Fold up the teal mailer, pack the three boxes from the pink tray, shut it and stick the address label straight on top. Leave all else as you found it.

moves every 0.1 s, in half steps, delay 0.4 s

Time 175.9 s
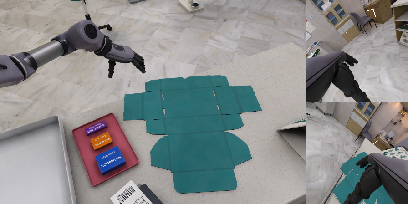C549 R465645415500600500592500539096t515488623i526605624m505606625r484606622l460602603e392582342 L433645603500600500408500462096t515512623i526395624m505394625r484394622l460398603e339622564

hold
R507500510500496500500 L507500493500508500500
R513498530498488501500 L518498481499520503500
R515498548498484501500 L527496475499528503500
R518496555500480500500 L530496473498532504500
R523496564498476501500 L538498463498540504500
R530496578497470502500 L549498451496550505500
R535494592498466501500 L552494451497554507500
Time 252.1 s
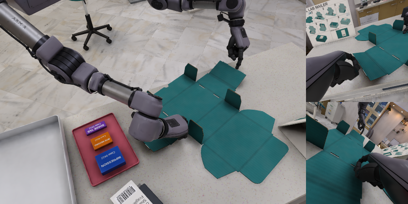C549 R509683366509599509582487556000t533578595i526608622m505541564r489537559l473536555e424619392 L573670456467594490445489582000t532422594i526393622m505460564r489463559l473464555e499619503

Ri500498501
Ri500498501
Li500502500
Li500503501
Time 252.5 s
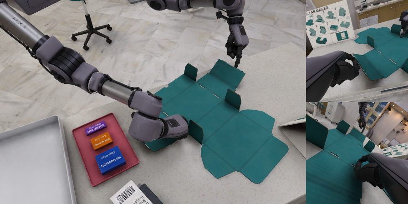C549 R509683366509599509582487556000t533578595i526609622m505541564r489537559l473536555e424619392 L571666454467594489445490583000t532422594i526392622m505460564r489463559l473464555e498620505

Ri500495502
L499500503
Ri500495502 L499500506i500501500
hold
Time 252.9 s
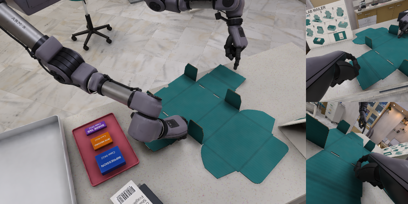C549 R508683366509599509582488556000t533578595i527611621m505541564r489537559l473536555e424619392 L570667453465593490446489584000t532422594i527389621m505460564r489463559l473464555e498620504

Ri500494502
L501500502
hold
L503504505501494502500
L513516516506478506500
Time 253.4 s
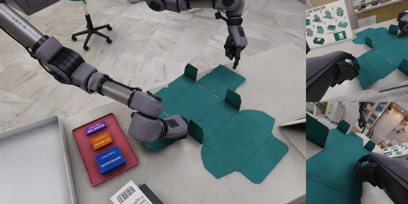C549 R508683366509599509582488556000t533578595i527611621m505541564r489537559l473536555e424619392 L569667453465593490446489584000t532422594i526390621m505460564r489463559l473464555e498620504

L518530524510466508500
L516540521507470507500
Ri499494502 L509546513503480508500
L503542505496490508500
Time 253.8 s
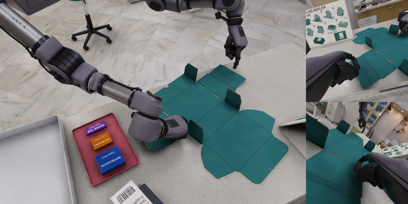C549 R508683366509599509582488556000t533578595i527611621m505541564r489537559l473536555e424619392 L570668454465593490443488581000t532422594i526390621m505460564r489463559l473464555e498620504

L500536500492498510500
R495514503 L495520496491500511500
L491510494492500510500
L486508493494500509500
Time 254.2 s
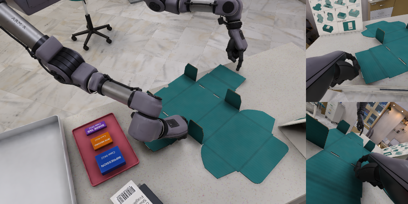C549 R508683366509599509582488556000t533578595i527611621m505541564r489537559l473536555e424619392 L573675457462591487430481569000t532422594i526390621m505460564r489463559l473464555e498620503

L484506494496502508500
L487500494497502507500
L489494495499502506500
L492488496i500502501
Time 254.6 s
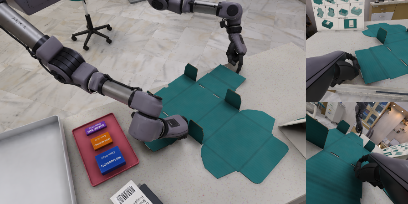C549 R509683366509599509582487556000t533578595i526610621m505541564r489537559l473536555e424619392 L573679456456587480430481569000t532422594i526390621m505460564r489463559l473464555e500618501

Ri499494503 L493484497
L489482495
L488480493
L484480491
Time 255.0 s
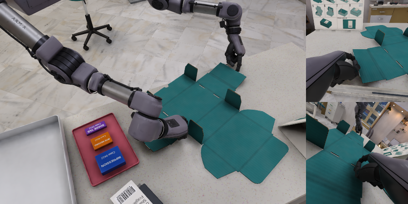C549 R508683366509599509582487556000t533578595i526610621m505541564r489537559l473536555e424619392 L571678455452585477431480570000t532422594i527389621m505460564r489463559l473464555e500618502

Ri500496502 L481480486503500498500i500502501
Ri500495502 L477480484506500494500
Ri500494502 L477482484507502493500
Ri499493502 L483492489
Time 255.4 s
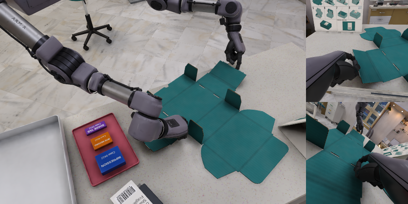C549 R509683366509599509582487556000t533578595i526610622m505541564r489537559l473536555e424619392 L570674454452585477431480570000t532422594i527389621m505460564r489463559l473464555e499619503

hold
Ri500495501 Li500502501
Ri500496501 L496502501
hold
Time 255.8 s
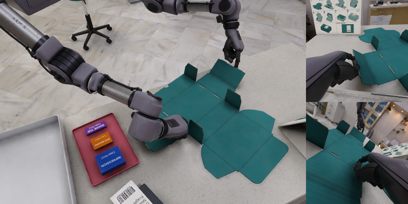C549 R509683366509599509582487556000t533578595i526610622m505541564r489537559l473536555e424619392 L567670451456588480430481569000t532422594i527389621m505460564r489463559l473464555e495623506

L502502506502502499500
L525504527508502490500
R495508503 L546502544515504483500i500501500
R494472502496498505500i499494502 L533486536509518482500
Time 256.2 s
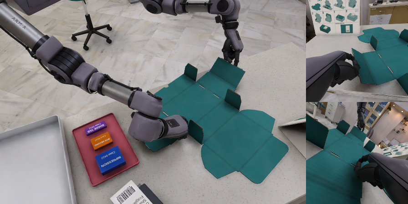C549 R509683366509599509582487556000t533578595i526610621m505541564r489537559l473536555e424619392 L566669450456588480430480569000t532422594i526390622m505460564r489463559l473464555e494624505

R492432498496496505500i499493502 L507470510501534483500
R487408502496496505500i500499500 L489464498498542482500i500499499
R480404506496496505500i500504499 L488464493497544485500
R474406515496494505500 L492464491497544485500i500499500
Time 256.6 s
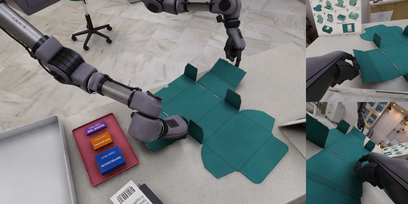C549 R508683366509599509582488556000t533578595i527611621m505541564r489537559l473536555e424619393 L571670455461591486430481569000t532422594i526391622m505460564r489463559l473464555e496622505

R472416519496494505500i500503499 L493462490496542486500i500499500
R479446512 L491462489496542486500
L492466488497540488500
L496478491499526491500
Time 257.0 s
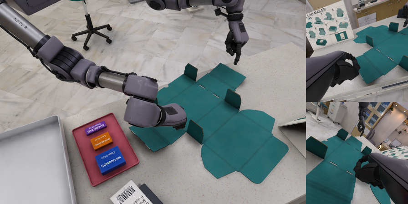C549 R505663367506600506580492559000t533578595i526608622m505541564r489537559l473536555e423622399 L571662456471596496454490588000t532422594i526391621m505460564r489463559l473464555e499619506

hold
R498500501 L497500499
hold
L500500500
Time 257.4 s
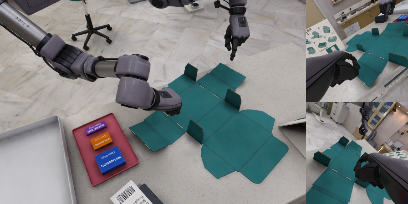C549 R501654369504600505579494560000t533578595i526610621m505541564r489537559l473536555e424622401 L569655455481598500479495598000t532422594i526390621m505460564r489463559l473464555e501617504

hold
hold
R503500501 L501500497
hold
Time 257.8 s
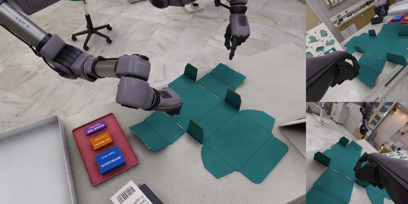C549 R501654369504600505579494561000t533578595i526610621m505541564r489537559l473536555e424622401 L569654454482598501482496598000t532422594i526390621m505460564r489463559l473464555e501617504

hold
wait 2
Lt500502502
Lt499516515i500501501m500502511r500502505l500501501
Lt494544530i500503502m500490540r501501527l501504515
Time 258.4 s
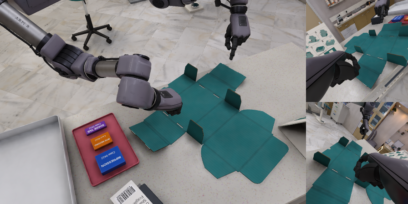C549 R502654369504600505579494561000t533578595i526610621m505541564r489537559l473536555e424622401 L569654454482598501482495598000t532422594i526390621m505460564r489463559l473464555e501617503

Lt488570529i499507504m500459557r499479555l499493541
Lt486566514i499505502m500436545r496444555l492459551
Lt488548499i500502501m500446519r495432532l486432530
Lt493524495l489447507
Lt497511497m500490499r498482499
